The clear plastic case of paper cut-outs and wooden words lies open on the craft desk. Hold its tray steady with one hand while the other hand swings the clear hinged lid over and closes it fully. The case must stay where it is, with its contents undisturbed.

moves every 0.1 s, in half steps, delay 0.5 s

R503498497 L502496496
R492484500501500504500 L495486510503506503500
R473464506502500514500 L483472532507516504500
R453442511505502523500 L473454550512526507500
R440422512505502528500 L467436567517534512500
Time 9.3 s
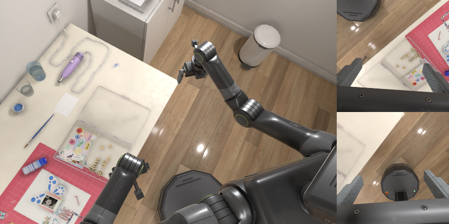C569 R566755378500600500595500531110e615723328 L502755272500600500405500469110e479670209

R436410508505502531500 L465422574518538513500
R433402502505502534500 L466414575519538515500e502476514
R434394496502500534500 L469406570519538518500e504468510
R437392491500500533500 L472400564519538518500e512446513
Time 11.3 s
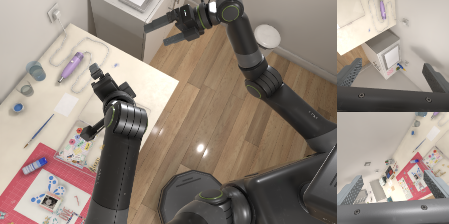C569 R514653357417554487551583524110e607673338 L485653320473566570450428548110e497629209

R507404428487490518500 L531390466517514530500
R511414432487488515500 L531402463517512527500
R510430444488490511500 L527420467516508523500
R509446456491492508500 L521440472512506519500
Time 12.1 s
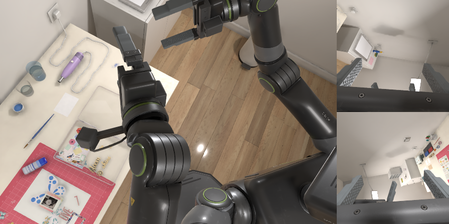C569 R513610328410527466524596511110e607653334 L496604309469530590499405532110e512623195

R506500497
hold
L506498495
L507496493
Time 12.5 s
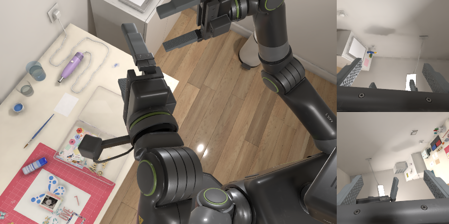C569 R513606325410524463522597509110e607650333 L497599306469526592505404529110e514622194

L509496495
hold
hold
hold
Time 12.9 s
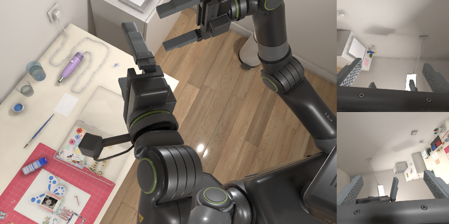C569 R514606325410524463522597509110e607650333 L498599306469526592505404529110e514623193

hold
L504500496
R504504496e499506499 L504504496e494508503
R504510496e499514499 L504510499e496514504
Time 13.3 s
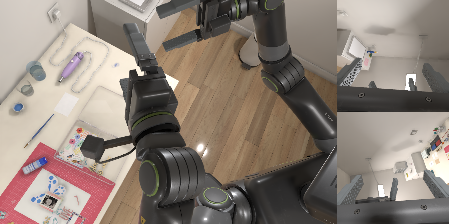C569 R514606325410524462522597509110e607650333 L498599306469526592505404529110e514622193

R506518497e499518499 L504516499e497518506
R506522497e500524497 L504522499e498526504
R504528499e500528497 L504528499e497532503
R504534499e499534499 L506534497e494538503
R506540497e497542500 L504540496e490544504
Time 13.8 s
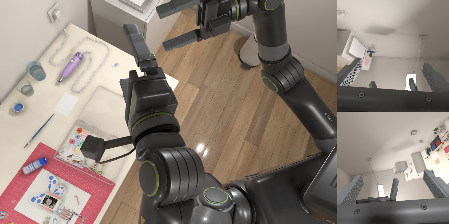C569 R513608325410524463522597509110e607652333 L498600306469526592505404529110e514624193

R504546496e497550500 L503544497e486548505
R504544496e497546500 L503542497e489546505
R504538496e499540499 L504538499e493542504
R506536497e499536499 L506536497e496538504
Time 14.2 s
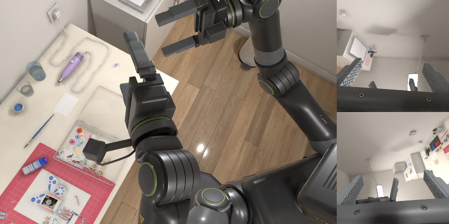C569 R514613325410524463522597509110e607659333 L498606306469526592505404529110e514631193

R506536497e499536499 L506536497e496538504
R506536497e499538499 L506536497e494540505
R504534499e499534499 L504534499e496538504
R503534497e500534497 L504532499e498536504
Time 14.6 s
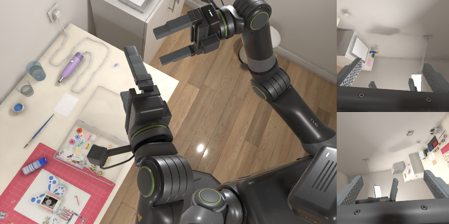C569 R513623325410524463522597509110e606669333 L498616306469526592505404529110e512641193

R503532497e500534497 L503532497e498536504
R506532497e500534497 L503534497e497538503
R506536497e499538499 L504536499e494542505
R506538497e499540499 L504536499e493540504
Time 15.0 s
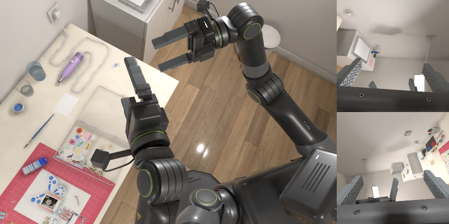C569 R514632325410524463522597509110e606678333 L498624306469526592505404529110e512649193

R504534499e499534499 L504532499e497536503
R503534497e499534499 L506532497e497536503
R504532496e500532497 L506532497e497536503
R506532497e500534497 L503534497e496538504
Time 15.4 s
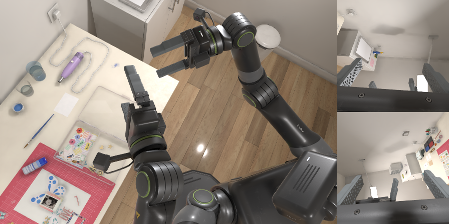C569 R514640325410524463522597509110e606686333 L498632306469526592505404529110e512657193

R504534499e499536499 L503534497e496540504
R504536499e499538499 L504536499e496540504
R503538497e499538499 L504536499e496540504
R504538496e499538499 L504536499e496540504
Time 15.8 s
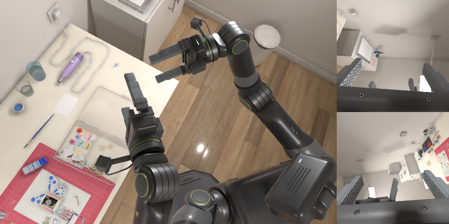C569 R514648325410524463522597509110e606694333 L498640306469526592505404529110e512665193

R506532497e500534497 L504532499e498536504
R506532497e499534499 L504532499e497538503
R504534499e499536499 L504534496e493540504
R503534497e499534499 L503534497e496538504
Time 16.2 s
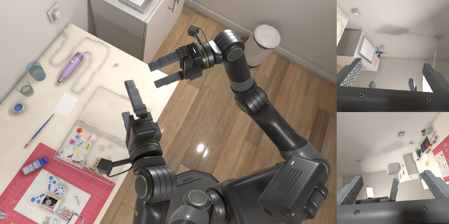C569 R514656325410524463522597509110e606702333 L498649306469526592505404529110e512674193

R503534497e500534497 L504534499e498536504
R506534497e499536499 L504534499e498538504
R506534497e499536499 L504534499e497538503
R504538499e499538499 L504536499e493540504
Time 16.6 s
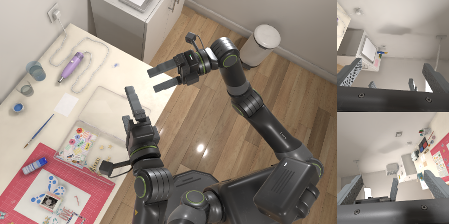C569 R514665325410524463522597509110e606710333 L498658306469526592505404529110e512682193

R504534499e499534499 L503532497e496538504
R503534497e499536499 L503534497e496538504
R503534497e499536499 L504534499e497538503
R503532497e500534497 L504532499e498536504
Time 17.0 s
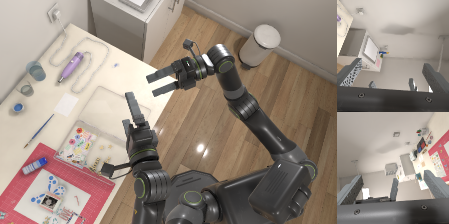C569 R514672325410524463522597509110e606718333 L498665306469526592505404529110e512690193

R506532497e500534497 L504532499e497538503
R506534497e499536499 L504534499e496538504
R504534499e499536499 L503534497e496538504
R503536497e499536499 L503536497e494540503
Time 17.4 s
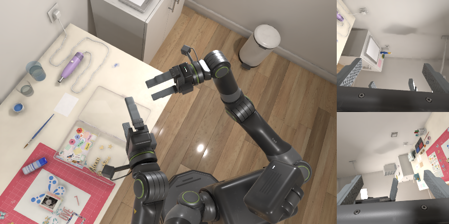C569 R514681325410524463522597509110e606726333 L498673306469526592505404529110e512698193

R503536497e499538499 L504536499e496540504
R504534499e499536499 L504534499e498536504
R504534499e499536499 L504534499e497538503
R504534499e499536499 L504534499e496538504
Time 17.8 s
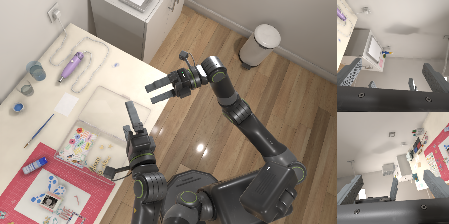C569 R514689325410524463522597509110e606734333 L498681306469526592505404529110e512706193

R503534497e499536499 L503532497e497538503
R503530497e500530497 L503528497e503534503
R503524497e502522496 L503524497e510528502
R506516497e502516496 L504516499e506520503
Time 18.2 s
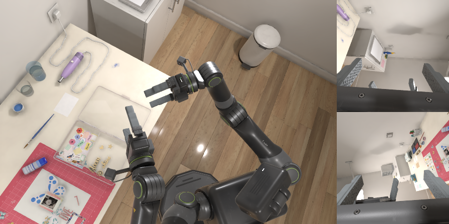C569 R514697325410524463522597509110e606742333 L498689306469526592505404529110e512714193

R506510497e500512497 L504508499e500514503
R504504499 Le496508501
hold
L504500499
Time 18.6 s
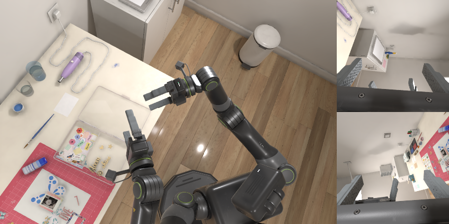C569 R513704325410524463522597509110e606749333 L498697306469526592505404529110e513721193

L504500499
hold
E500499
E503486
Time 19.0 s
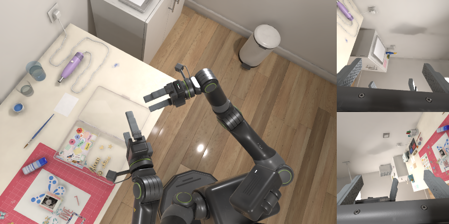C569 R514706325410524462522597509110e607750333 L498699306469526592505404529110e514722193

E510458
E518425
E524399
E526389
E524399
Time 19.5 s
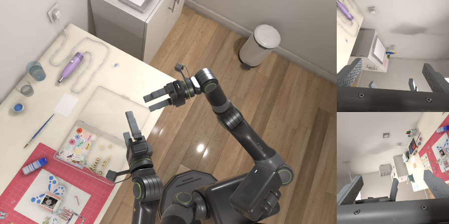C569 R514706325410524463522597509110e607750333 L498699306469526592505404529110e514722193

E518427
hold
hold
hold
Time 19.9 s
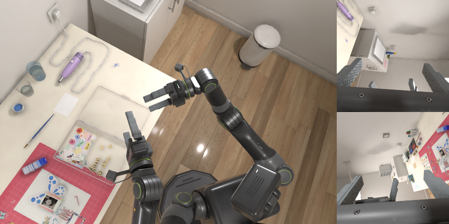C569 R514706325410524462522597509110e607750333 L498699306469526592505404529110e514722193

hold
hold
hold
hold
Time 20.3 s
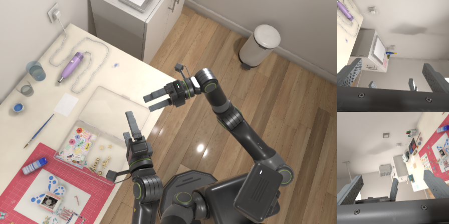C569 R514706325410524462522597509110e607750333 L498699306469526592505404529110e514722193

R503500498 L503500498
R503504498e499508498 L503504498e495508503
R503512498e499514498 L503510498e497514502
R504518499e499520498 L504518499e498520504
R504522499e499526498 L504524499e498526504
R503528498e499530498 L503528498e497534502
R503534498e499538498 L503534498e495540503
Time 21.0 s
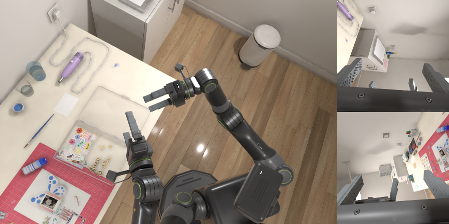C569 R514707325410524463522597509110e607751333 L498699306469526592505404529110e514723193

R503540498e497544499 L503540498e491544504
R503546498e497552502 L502546499e483550504
R505544497e498548501 L502542499e486546505
R503538498e499540498 L503536498e495540503
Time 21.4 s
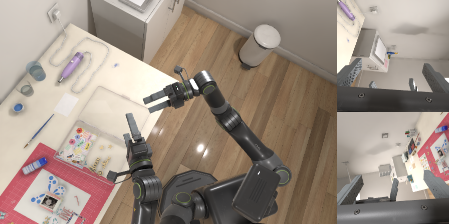C569 R514712325410524463522597509110e607757333 L498705306469526592505404529110e514729193

R503534498e499536498 L506534498e499538503
R505534497e499536498 L504534499e498538504
R503532498e499534498 L502534499e498536504
R502534499e499536498 L502534499e495540503
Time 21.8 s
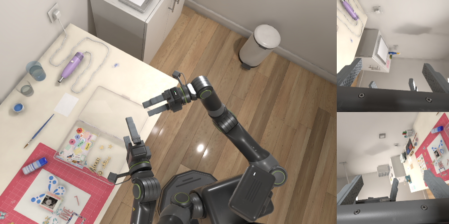C569 R514723325410524463522597509110e606767333 L498715306469526592505404529110e512739193

R503534498e499538498 L503534498e495538503
R503534498e499538498 L503534498e497538502
R503534498e499536498 L503534498e499538503
R503538498e499540498 L503536498e497540502
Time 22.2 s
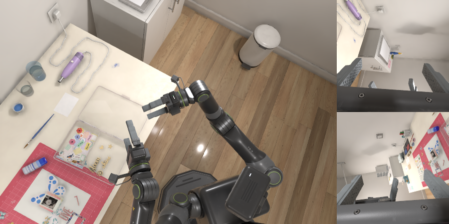C569 R514731325410524463522597509110e606775333 L498723306469526592505404529110e512747193

R504538499e500540500 L504536499e495540503
R504532499e499534498 L504532499e498536504
R503532498e499534498 L503532498e497536502
R503530498e499534498 L503532498e498536504
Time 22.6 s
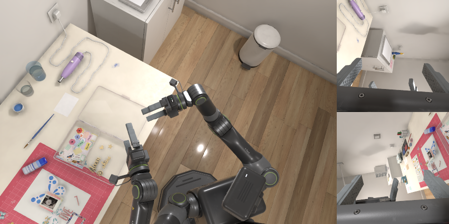C569 R514739325410524463522597509110e606783333 L498731306469526592505404529110e512755193

R503534498e499536498 L502534499e497538502
R503536498e499538498 L502534499e497540502
R503536498e499538498 L503536498e497540502
R503536498e499538498 L504536499e497540502
